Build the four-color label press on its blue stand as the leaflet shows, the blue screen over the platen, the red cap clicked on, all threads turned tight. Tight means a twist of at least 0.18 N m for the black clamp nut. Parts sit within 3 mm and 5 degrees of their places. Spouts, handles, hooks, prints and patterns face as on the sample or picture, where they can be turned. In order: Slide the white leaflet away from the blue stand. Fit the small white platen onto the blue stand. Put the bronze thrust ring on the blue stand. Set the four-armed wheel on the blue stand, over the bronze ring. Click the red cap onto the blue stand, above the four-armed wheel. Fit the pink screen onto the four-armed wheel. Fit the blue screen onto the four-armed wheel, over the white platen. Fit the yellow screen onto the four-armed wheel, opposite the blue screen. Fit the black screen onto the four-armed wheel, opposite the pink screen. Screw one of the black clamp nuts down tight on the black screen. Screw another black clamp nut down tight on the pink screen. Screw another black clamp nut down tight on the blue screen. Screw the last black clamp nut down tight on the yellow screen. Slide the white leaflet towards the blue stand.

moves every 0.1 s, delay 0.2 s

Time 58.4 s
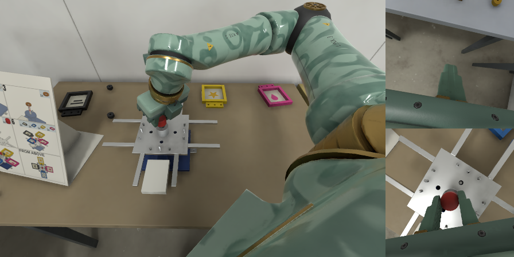C549 R475588334476594525573500569028e555535348 L355583193458591502505500600000e406559130 E457549

R501498499500500500522
R501499499
hold
hold
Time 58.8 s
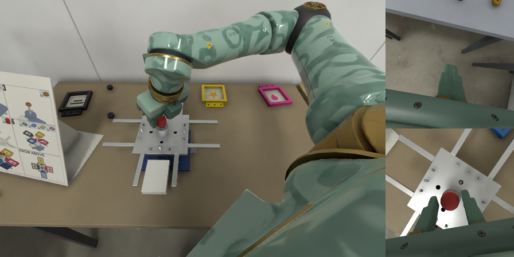C549 R475587334476594525573500569050e555535348 L355583193458591502505500600000e406559130 E457549

hold
R500500500
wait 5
R501501499
hold
hold
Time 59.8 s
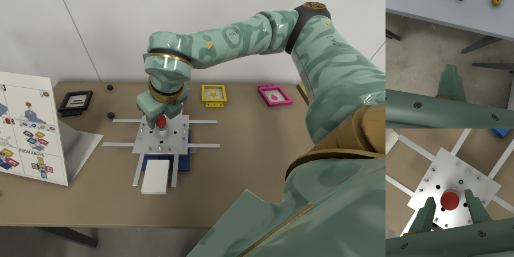C549 R475588334476594525573500569050e555535348 L355583193458591502505500600000e406559130 E457549

R500499500
R500498500
R502492499
R505485498
R512479501500502500500
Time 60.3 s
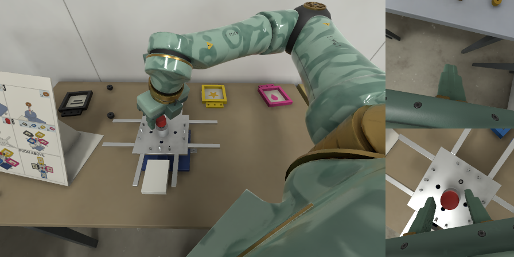C549 R475587334476594525573500569050e555535348 L355583193458591502505500600000e406559130 E457549

R521478507500503499500
R532485517499504499500
R542494527499506499540
R549501534499508499540
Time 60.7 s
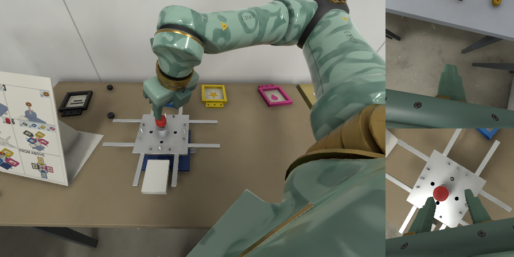C549 R482579336478594525575500567050e560531347 L355583193458591502505500600000e406559130 E457549

R552504536498509499540
R552508536498508498521
R553512536499508498500
R552516536499508499500
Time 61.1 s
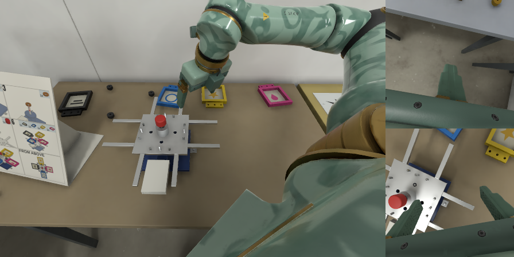C549 R503579350481595525582501557110e582534338 L355583193458591502505500600000e406559130 E457549

R552519536499509499500
R552520535499509498500
R551520535499508498500
R551520535499508499500e515505484
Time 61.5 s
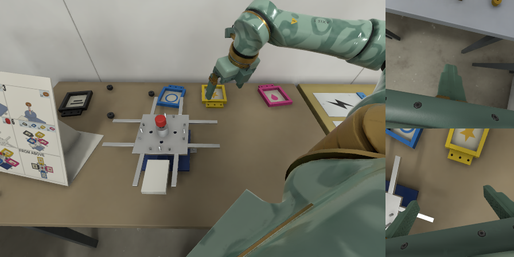C549 R525587366486596525588501547110e598538325 L355583193458591502505500600000e406559130 E457549

R551521536499508499500e511506488
R551521536499508499500e507504493
R550520535500508499500e503501497
R551520535500508499500e499501501
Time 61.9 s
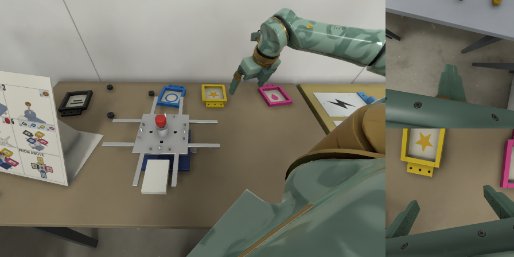C549 R547595381490597524593501536110e605540318 L356583193458591502505500600000e406559130 E457549

R551520535499508499500
R549519534499508499500
R545518533499508498500
R537515527500506498500
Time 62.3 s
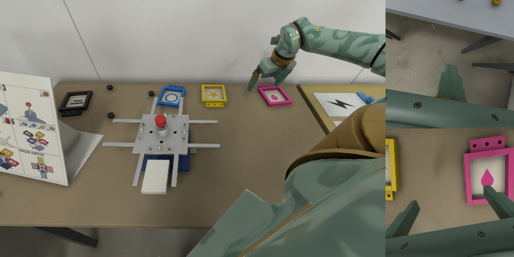C549 R570604395493597523597501525110e605540318 L355583193458591502505500600000e406559130 E457549

R529511521500505499500
R520507515
R512504509500502499500
R505502504
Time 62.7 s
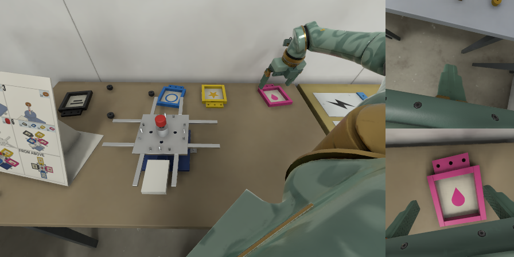C549 R585610406496597522599501517110e600540324 L355583193458591502505500600000e406559130 E457549

hold
hold
hold
R499506503
R498512506
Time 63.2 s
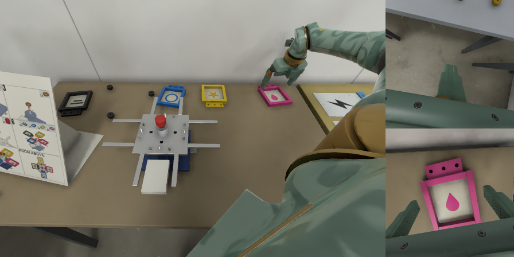C549 R587611407497597522599500515110e598540326 L355583193458591502505500600000e406559130 E457549

R498518507
R498521506
R499518504
R499512503
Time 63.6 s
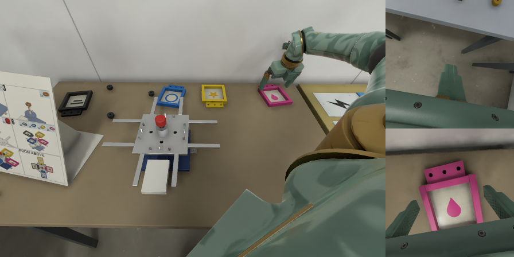C549 R586616409497597522599500515110e595541329 L355583193458591502505500600000e406559130 E457549

R500505501
hold
hold
R500500500500500500485
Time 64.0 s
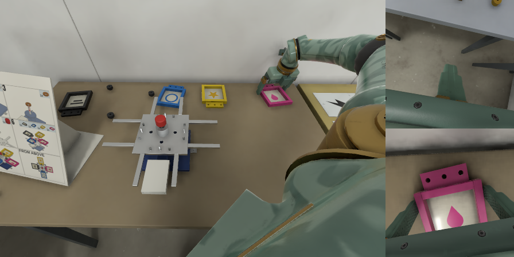C549 R586621411497597522599500515110e592542331 L355583193458591502505500600000e406559130 E457549

hold
hold
hold
R500495500
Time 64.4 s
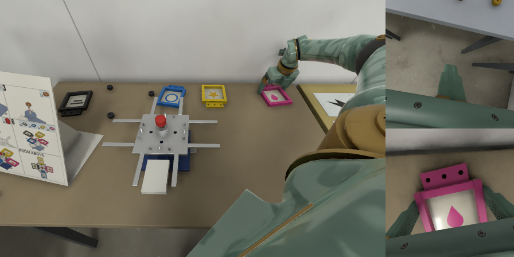C549 R586622411497597522599500515103e592542331 L355583193458591502505500600000e406559130 E457549

R500486500
R495478495500497500500
R487472488500494501500
R476472478500489501500
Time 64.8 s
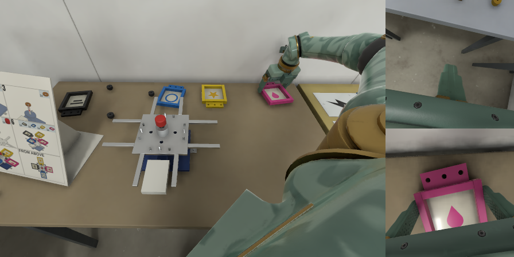C549 R585618411497597522599500516103e593541330 L355583193458591502505500600000e406559130 E457549

R463477467500483500500
R455482459500479500500e519502479 Le500499500
R451484455499478501500e515504482
R449484454499477501500e510503487
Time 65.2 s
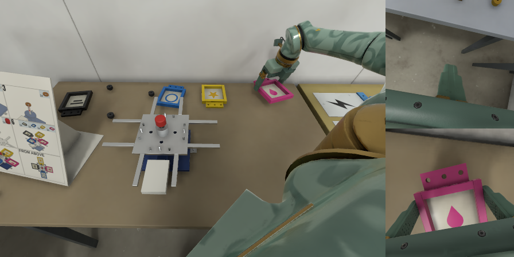C549 R573607400493597522594499535103e601540323 L355583193458591502505500600000e406559130 E457549

R449485454499476500500
R449484454499476500500
R451485454498477501500
R450485454498477501500
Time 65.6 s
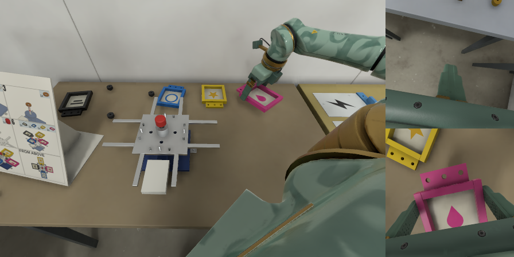C549 R552601381486597518576499564103e606541316 L355583193458591502505500600000e406559130 E457549

R450486453499476500500
R449487453499476500500
R449489453499476500500
R451492454499477500500
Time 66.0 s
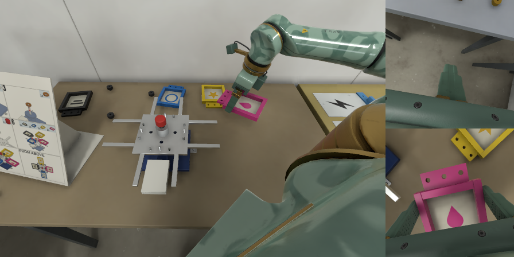C549 R530594362481597512550499587103e604539319 L355584193458591502505500600000e406559130 E457549

R454495456498478500500
R459497460498480501500
R466498467499484501500e473494523
R476499476499488500500e477495516
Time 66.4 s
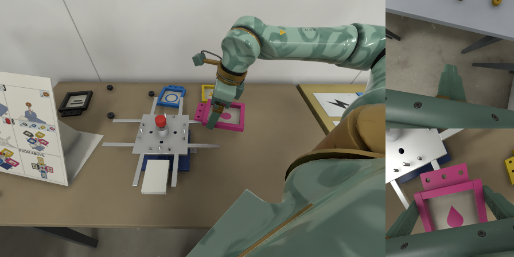C549 R510592343479598505519499598103e595538329 L355584193458591502505500600000e406559130 E457549

R484499484500492500500e484497511
R492500491499496500500
R497499497
hold
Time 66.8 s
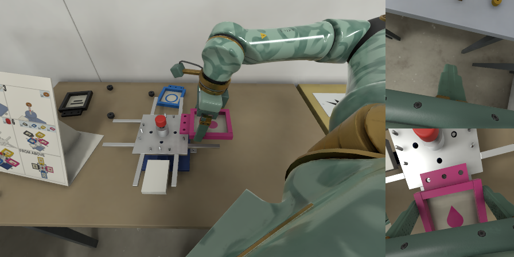C549 R500592334478598501504500600103e585537336 L355584193458591502505500600000e406559130 E457549

hold
R500500499
R501502499
R501503499
R501503499501500500500
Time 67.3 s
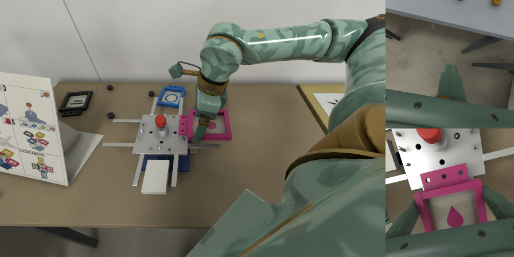C549 R500592334478598500503500600103e584537337 L355584193458591502505500600000e406559130 E457549

R501504498
R501505499
R501505499
R501505500
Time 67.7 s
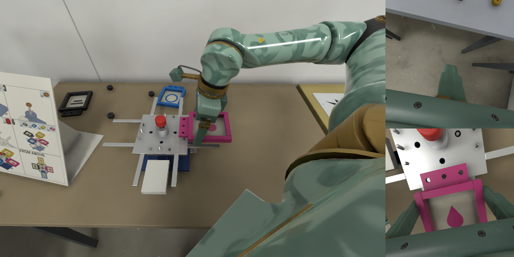C549 R500594333478598501503499600103e584537337 L355584193458591502505500600000e406559130 E457549

R500505500
R500505500
R500505499
R501505499
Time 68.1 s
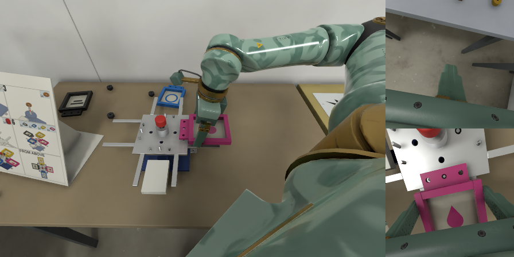C549 R500596333478598501503500600103e584538337 L355584193458591502505500600000e406559130 E457549

R501505500
R500504500
R500503500
hold
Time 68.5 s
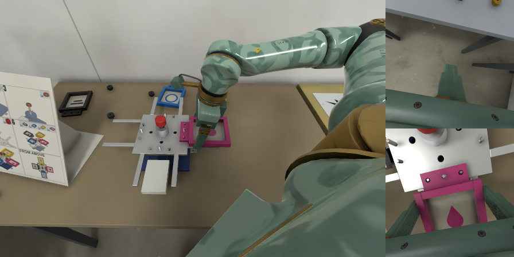C549 R500599333478598501503500600103e584538337 L355584193458591502505500600000e406559130 E457549

hold
R500499500500500500500
hold
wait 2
R500500500500500500510
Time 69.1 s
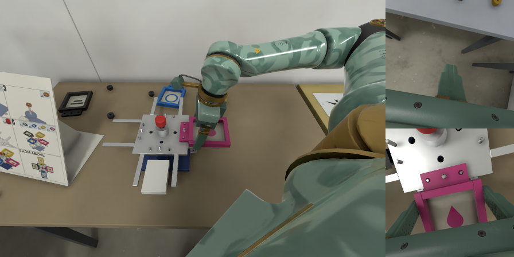C549 R500599333478597501503500600103e584539337 L355584193458591502505500600000e406559130 E457549

hold
R501501500
hold
hold
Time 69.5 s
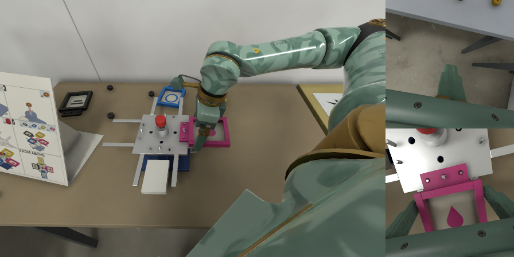C549 R500599334478597501503500600110e584539337 L355584193458591502505500600000e406559130 E457549

hold
R500491500
R500482502500502500500
R496476510500507501500
R492475521500515502500
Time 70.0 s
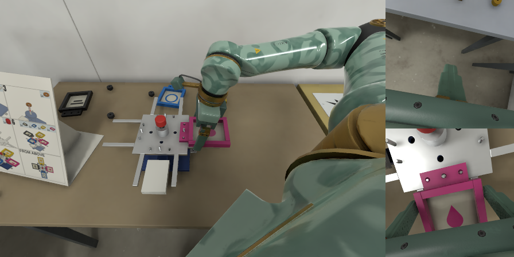C549 R500598334478597501503500600110e584538337 L355584193458591502505500600000e406559130 E457549

R486480537500526503500
R481488550501535503500
R478494559502540504500
R477499564504543504500
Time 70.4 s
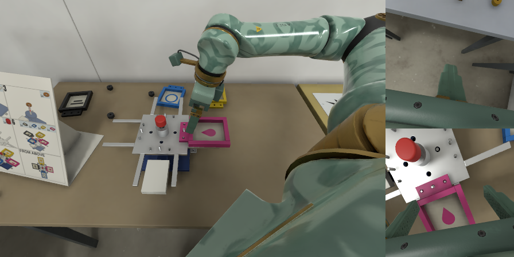C549 R497588343476597506526500597110e582536338 L355584193458591502505500600000e406559130 E457549

R478508563504544504500e463499515
R479517562505543503500
R481525559506540502500
R482532554506538502500
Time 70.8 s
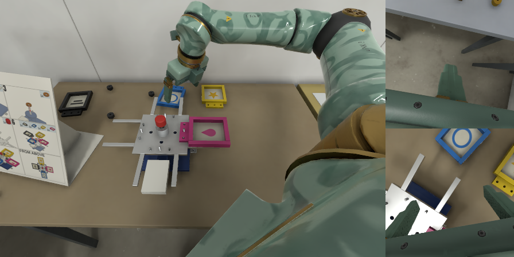C549 R487588369480595523578501563110e569536344 L355584193458591502505500600000e406559130 E457549

R484534549505534502500
R487532543505530501500
R489526534504524500500
R491520527504519500500
